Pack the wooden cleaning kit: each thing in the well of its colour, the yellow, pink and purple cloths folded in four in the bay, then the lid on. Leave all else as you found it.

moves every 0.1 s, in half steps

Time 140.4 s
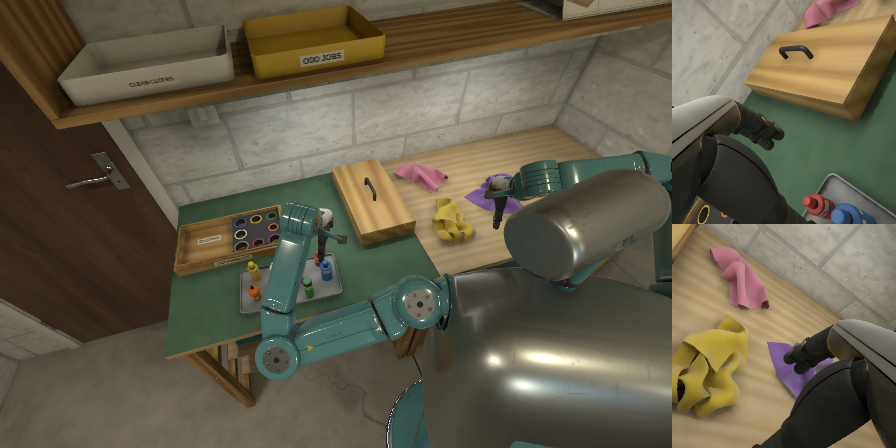C548 R601654398500600500516500599096t515488623i521606624m504606625e670608370 L484659379500600500484500401096t515512623i521394624m504394625e463661307

hold
R500496500 L500496500
R501488498e499492498 L501488498e498498508
R499476498e500482494 L501478498e497490510
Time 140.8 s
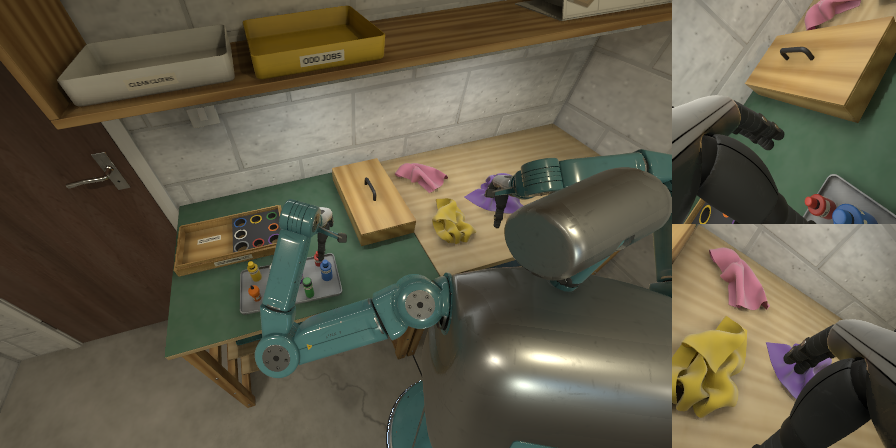C548 R601652397500600500516500599096t515488623i521606624m504606625e670607370 L484657379500600500484500401096t515512623i521394624m504394625e462660308

R499466498502500501500e499472489 L499468498e498478508
R499458498e498462485 L499460498502500501500e497468505
R501452498e498458483 L501452498e495462511
R500448500e498456483 L500446500e494458515
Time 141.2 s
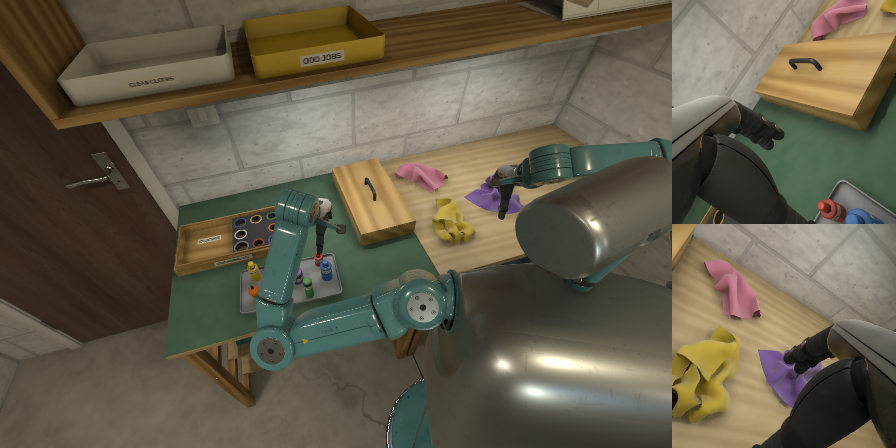C548 R601642397500600501516499599096t515488623i521606624m504606625e670599367 L484648379500600501484501401096t515512623i521394624m504394625e462654310

R500448500e498456483 L500448500e493454511
R500458500e498462485 L500458500e495460503
R500466500e499466487 L500466500e498464501
R500462500e499464487 L500462500e498464501
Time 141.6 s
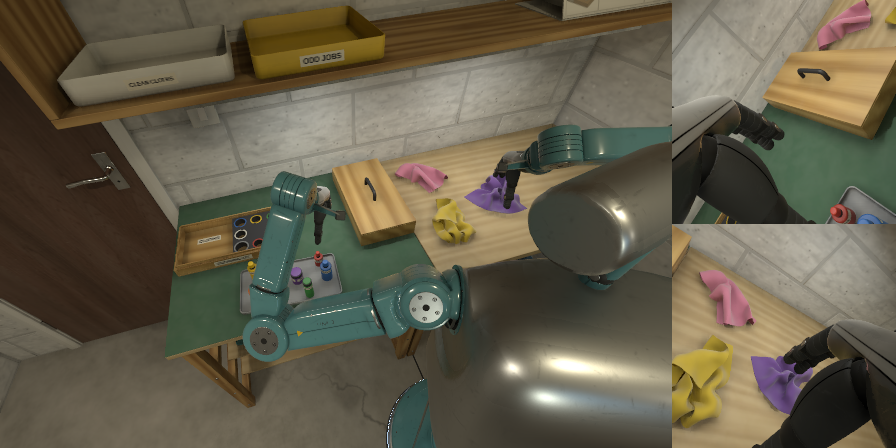C548 R601633397500600501516499599096t515488623i521606624m504606625e670591363 L484639379500600501484501401096t515512623i521394624m504394625e460645312

R500460500e499462487 L500460500e498460501
R500458500e498460485 L500460500e498458499
R500458500e498458485 L500458500e498456501
R500462500e499460487 L500458500e498458501
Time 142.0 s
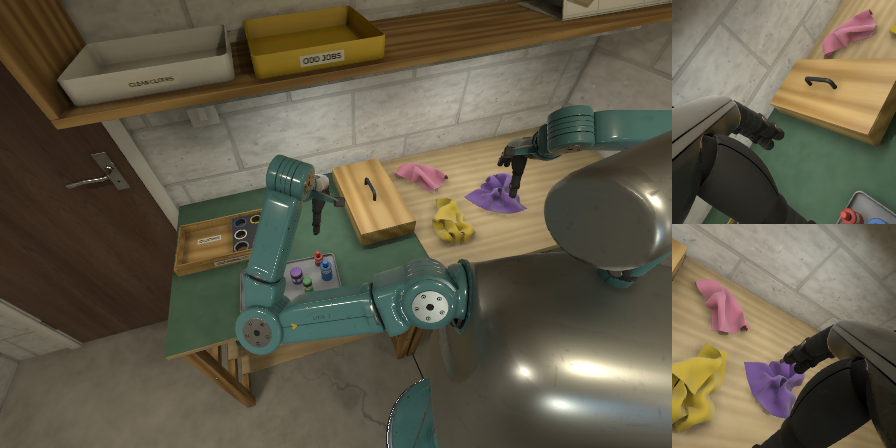C548 R601624397500600501516499599096t515488623i521606624m504606625e669582360 L484629379500600501484501401096t515512623i521394624m504394625e460636312

R502460501e499460487 L500458500e498458499
R502458501e497460487 L500458500e498456499
R500462500e497462489 L500462500e498460499
R499462502e497464489 L499462502e498462501
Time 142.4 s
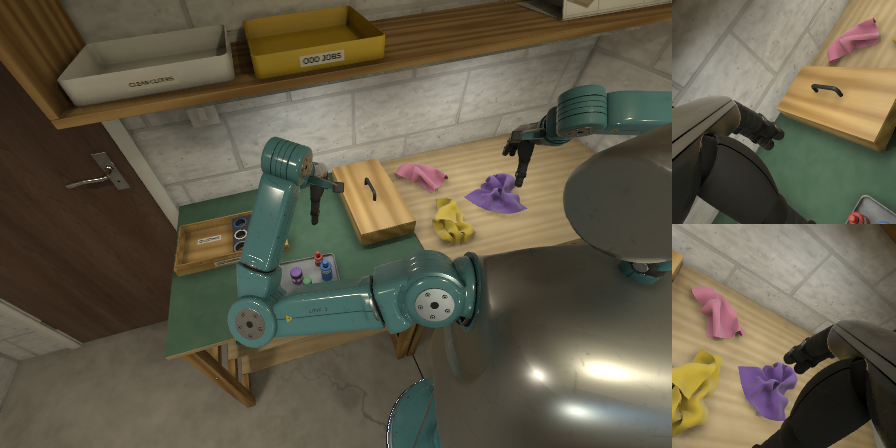C548 R601615397500600501516499599096t515488623i521606624m504606625e669573358 L484621379500600501484501401096t515512623i521394624m504394625e459627312

R499466502e498468491 L499468502e500466500
R500464500e498464491 L502464501e500464500
R500460500e497460489 L502458501e499458502
R500460500e496460491 L500460500e499460502
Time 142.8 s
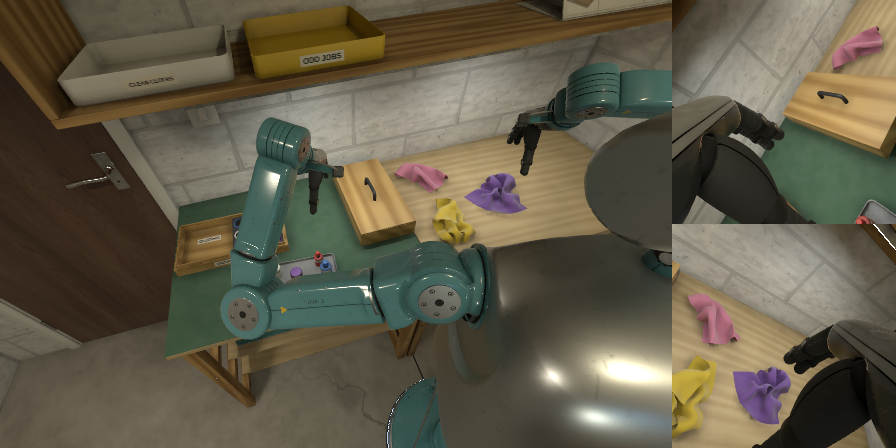C548 R601607397500600501516499599096t515488623i521606624m504606625e668565356 L484612379500600501484501401096t515512623i521394624m504394625e459619312

R499462502e496462491 L500462500498500499500e499462502
R499464502e498464491 L499462502e501462504
R500470500e498466493 L499468502e502468501
R502478501498500499500e499472496 L499478502e504478499
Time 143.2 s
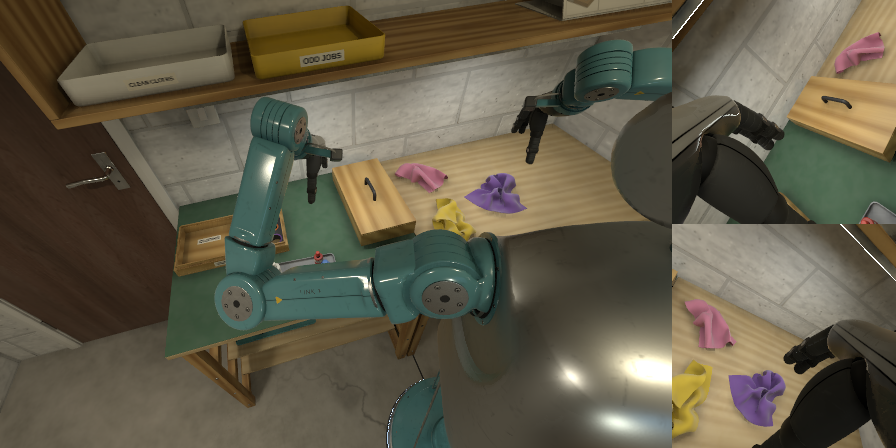C548 R601600397500600500516500599096t515488623i521606624m504606625e668557354 L484605379500600500484500401096t515512623i521394624m504394625e459611313

R501488502 L500490500e505492503
R499498502 Le503502505
L501500502
hold
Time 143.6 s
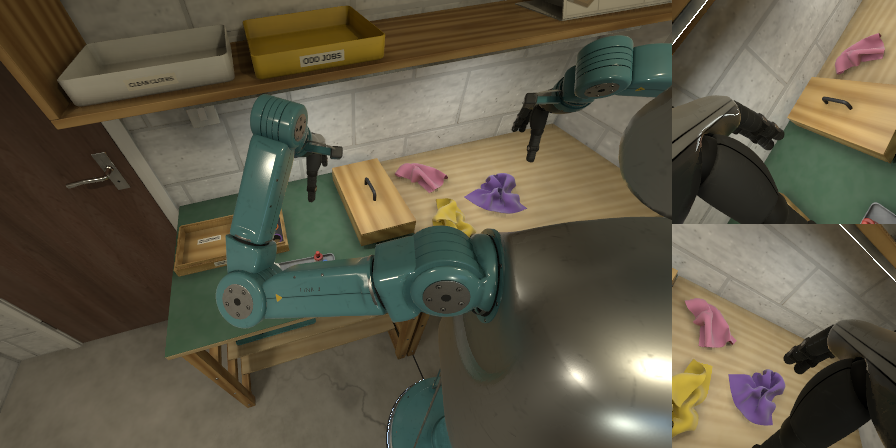C548 R601599398500600500516500599096t515488623i521606624m504606625e668556354 L484605380500600500484500401096t515512623i521394624m504394625e460610313

hold
hold
R514510495 L512510503t500495501i500505501m500506500
R531522492 L527522507t500489501i500511501m500511500
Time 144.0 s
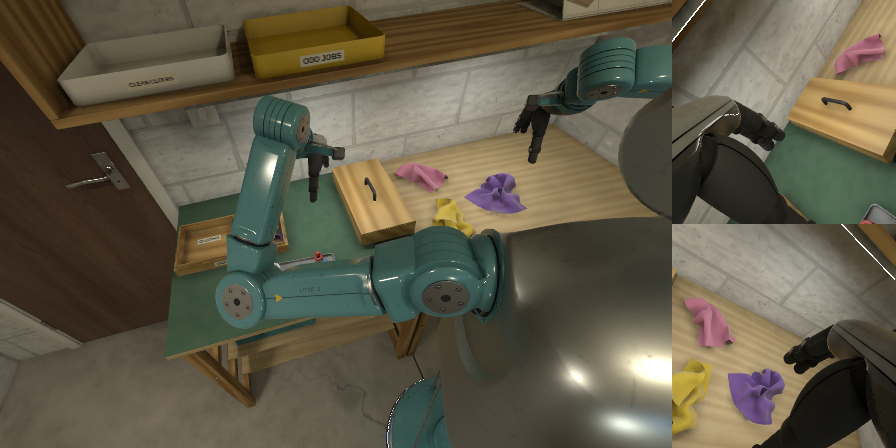C548 R603601397500600500516500599096t515488623i521606624m504606625e669556353 L486606380500600500484500401096t515509624i521398625m504397625e460610313

R549536486 L546536512t500489501i500512501m500512500
R560546483 L558548515t500488500i500512500m500512500
R567552481 L562554517t500488500i500511500m500512500
R567552481 L562552517t500495500i500500499m500503500
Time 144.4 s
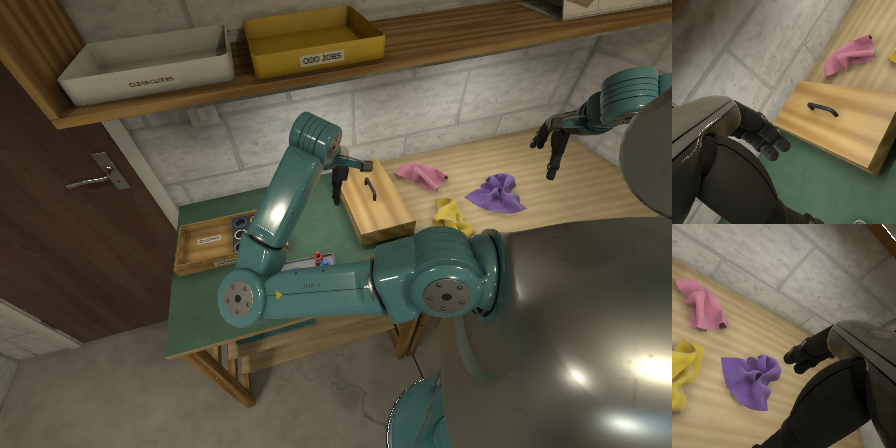C548 R616611393500600500516500599096t515488623i521606624m504606625e681561351 L498616384500600500484500401066t515494624i521413626m504412625e460611313

R567552481500500500500 L562552517t500490500i500505500m500503500
R565552480 L562552517t500498500i500502500m500502500
R565552480 L562552517t500496500i500506500m500505500
R567552481 L562552517t499500500i500501500m500501500
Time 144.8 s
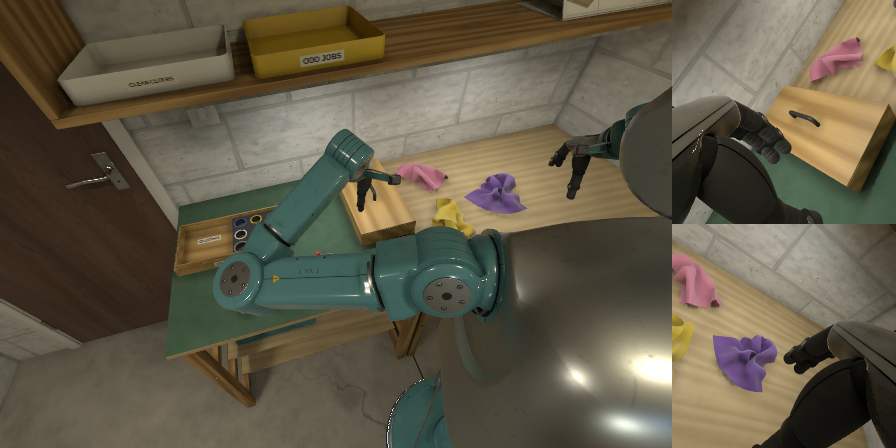C548 R630622389500600500516500599096t515488623i521606624m504606625e695569344 L512628387500600500484500401059t515490624i521416625m504415625e459607315

R567550481 L563552519t500487499i500508500m500504500
R565550480 L561550518t500499500i500502500m500502500
R561548481 L556546517502498501500t501493500i500506500m500504500e502342563
R558546483 L550544515t500506500i500498500m500501500e529334578
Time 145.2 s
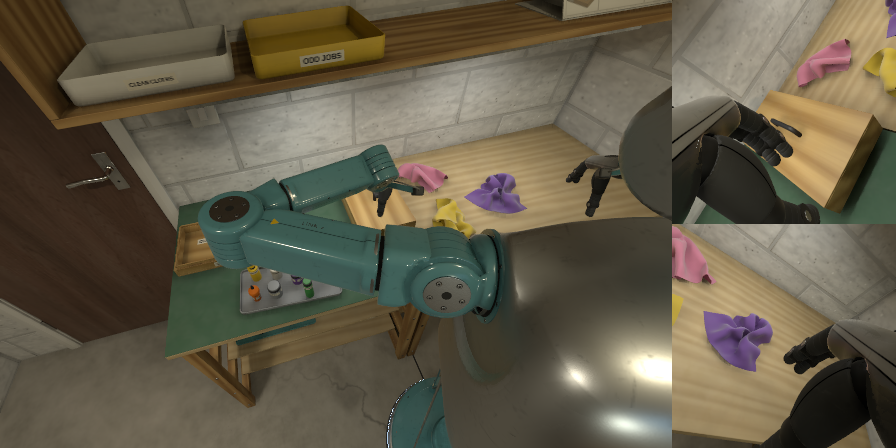C548 R644633385500600500516500599096t515488623i521606624m504606625e707576335 L524639391499600500485500401049t515484624i521421625m504418625e458584325

R560546483 L556548515t500504500e550378592
R563548482 L561550518e568424603
R565552480 L565552519e575458605
R565552480 L566552518501502498500
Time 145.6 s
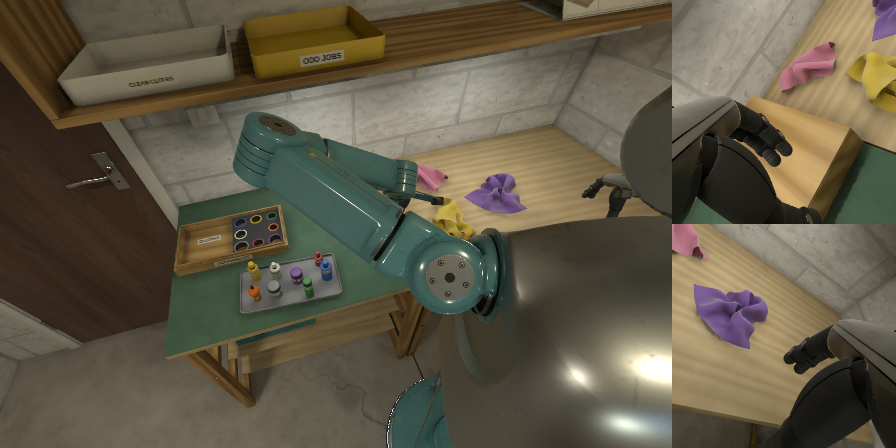C548 R658643382500600500516500599096t515488623i521606624m504606625e716582322 L537650395499600500485500401055t515488624i521418625m504418625e471564347

R554542483 L554542514
R536526489 L535528509
R518514494 L515514504
L506504502
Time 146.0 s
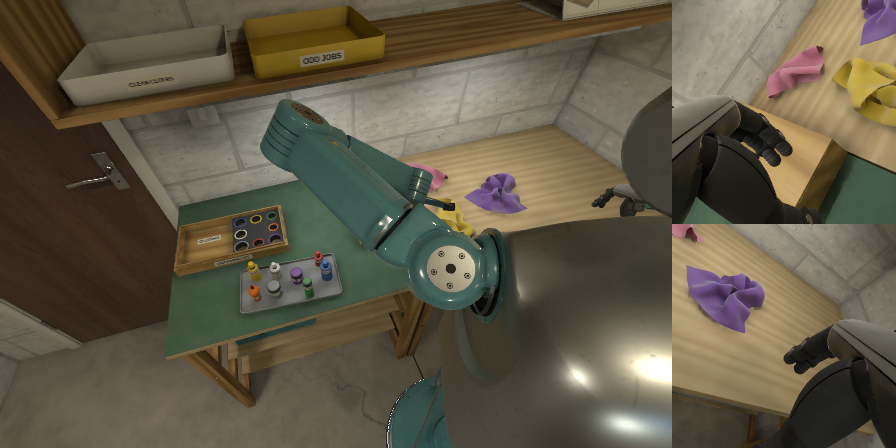C548 R665649379500600500516500599096t515488623i521606624m504606625e720585314 L543655396500600500484500401055t515488624i521418625m504418625e480565358

hold
hold
hold
B500504503
B502513512
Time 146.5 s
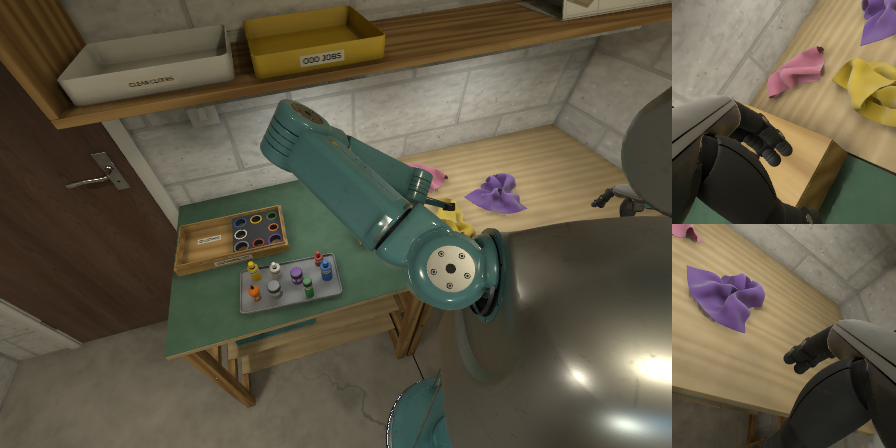C548 R664649380500600500516500599096t515488623i521606624m504606625e719585314 L543655396500600500484500401055t515488624i521418625m504418625e480566358

B503525524
B504537535
B504547543
B504555550
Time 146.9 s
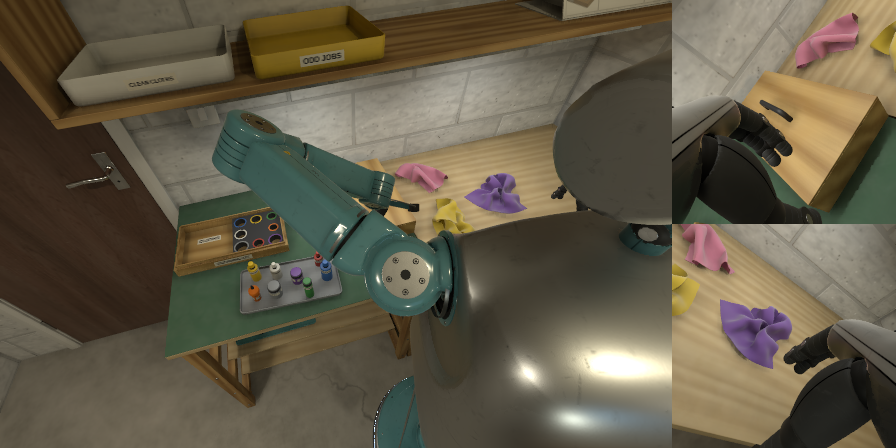C548 R639649391500600500506500600096t515488623i521606624m504606625e701585331 L517655395500600500495500400055t515488624i521418625m504418625e458566350

B505559555
B505561558
B505561557
B504558554
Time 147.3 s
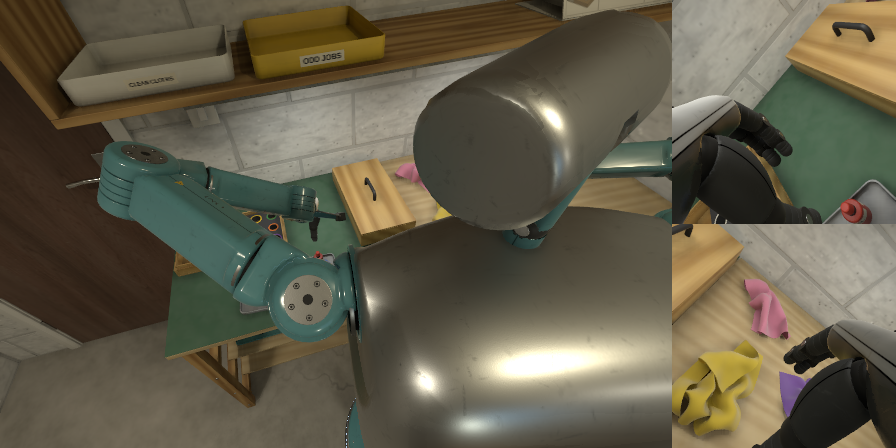C548 R592649404500600500488500599096t515488623i521606624m504606625e664585356 L471655386500600500512500401055t515488624i521418625m504418625e421566332

B504553549
B504545542
B503534533
B502522522
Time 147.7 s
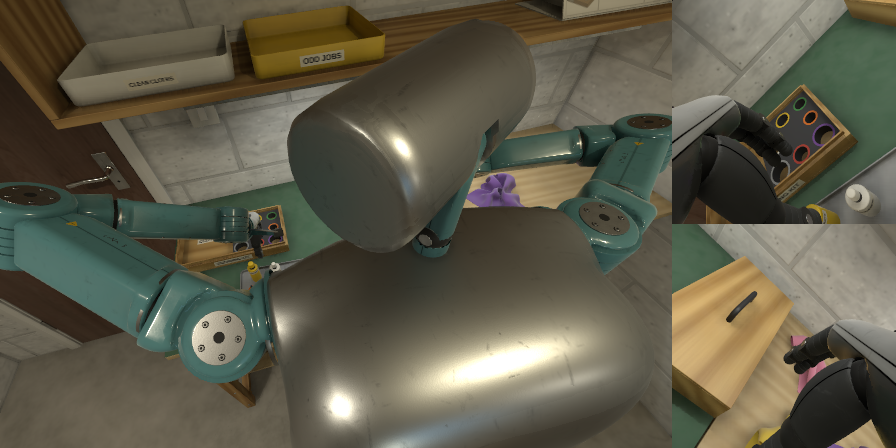C548 R555649407501600500475500597096t515488623i521606624m504606625e633585370 L438655374500600500525500403055t515488624i521418625m504418625e396566313

B501511510
L504498501
hold
hold
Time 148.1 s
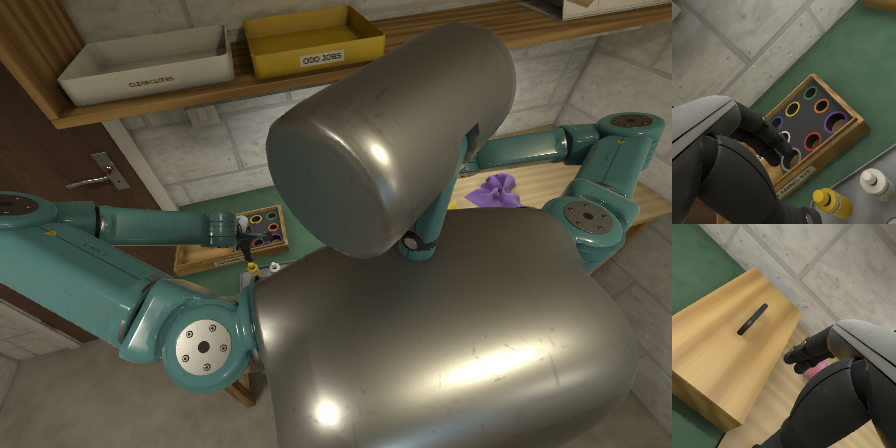C548 R551649407500600500473500596096t515488623i521606624m504606625e629585371 L434655372500600500527500404055t515488624i521418625m504418625e393566311

hold
hold
hold
hold
hold
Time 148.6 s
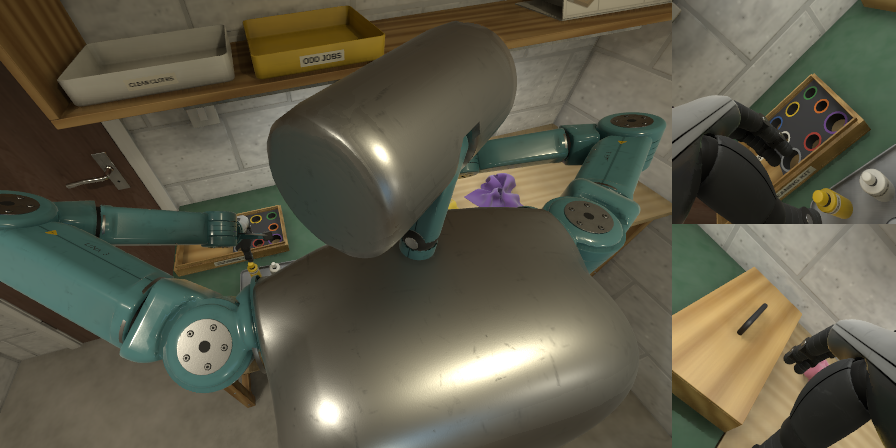C548 R551649407500600500473500596096t515488623i521606624m504606625e629585371 L434655372500600500527500404055t515488624i521418625m504418625e393565311

L494498500500498500500
L485492502502496499500
L472486503507492498500
L458480503511488499500e485502457
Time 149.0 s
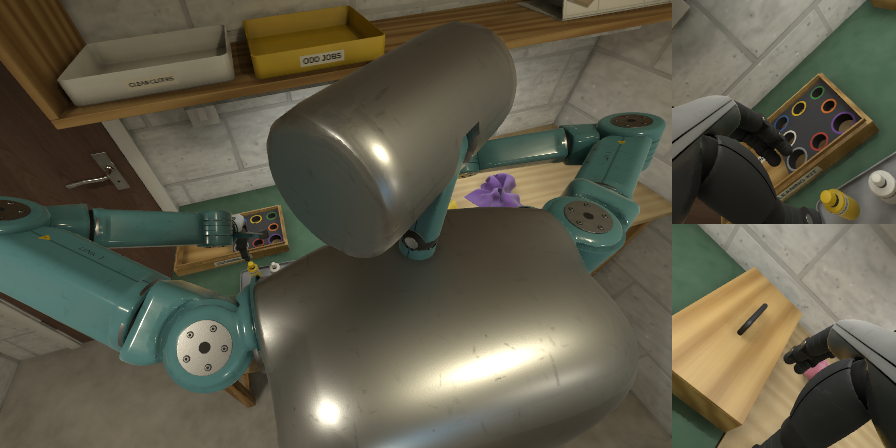C548 R551649407500600500473500596096t515488623i521606624m504606625e629585371 L431654372500600502530502405055t515488624i521418625m504418625e391566307

L448476503511484497500e485502448
L441472503514482495500e484508438
L438470500517480492500e481520424
L436472498520478489500e482530419
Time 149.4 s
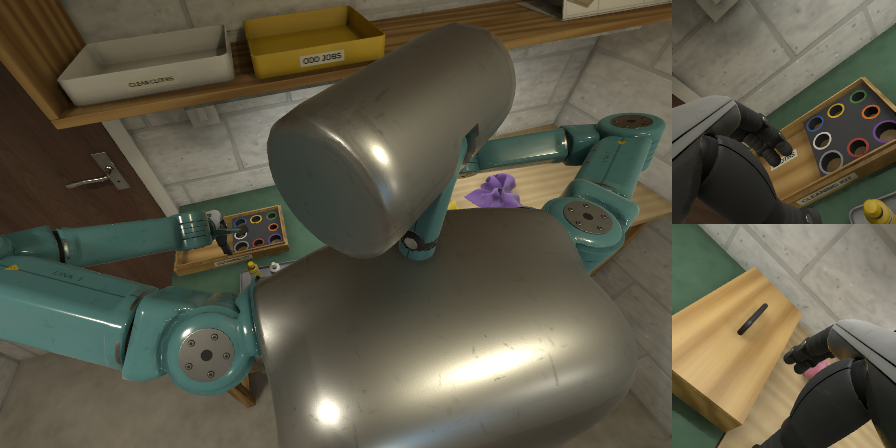C548 R551649407500600500473500596096t515488623i521606624m504606625e629585371 L419648373503599513543510410055t515488624i521418625m504418625e388568293

L439474494523478485500e487540416
L450478495523478483500
L461480498524480480500
L476486504525482476500
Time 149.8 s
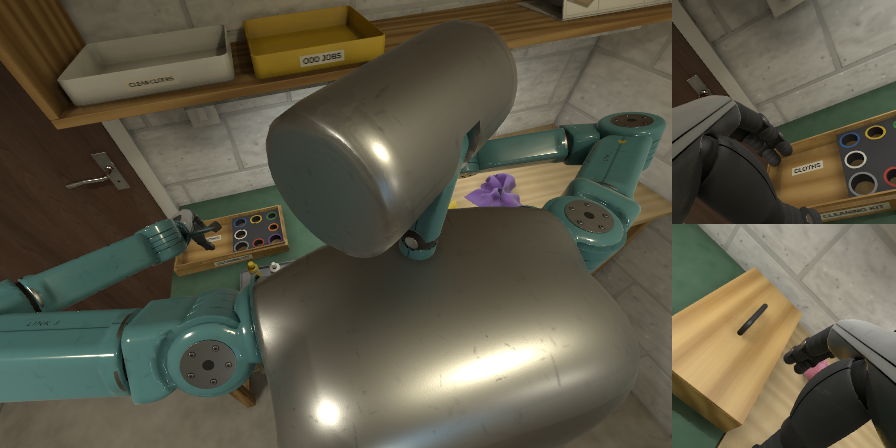C548 R551649407500600500473500596096t515488623i521606624m504606625e629585371 L408642373513594531558518421055t515488624i521418625m504418625e386580275

L491490510528486472500e511596445
L506494518528490474500e519614461
L520504524523494477500e525622478
L533514530514500487500e530614506
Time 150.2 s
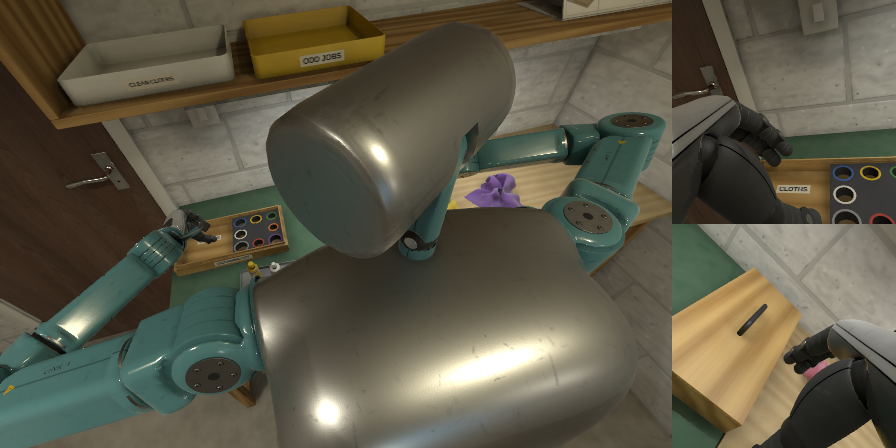C548 R551648407500600500473500596096t515488623i521606624m504606625e629585371 L409641377526583550568521430055t515488624i521418625m504418625e389603267

L538534527500506500500e531606525
L544546520486512515500e530588541
L545556510472518526500e526570548
L546556500465526530500e523552554
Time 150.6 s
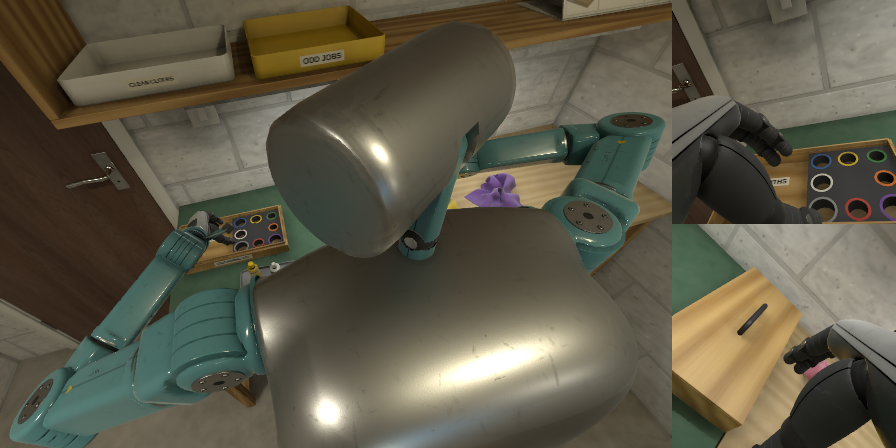C548 R551649407500600500473500596096t515488623i521606624m504606625e629585371 L418650381523589540560519422055t515488624i521418625m504418625e396622275

L542552490463530531500e520538551
L537544487465530530500e517528546
L531532485469528525500e512518540
L524522486474526520500e509512536
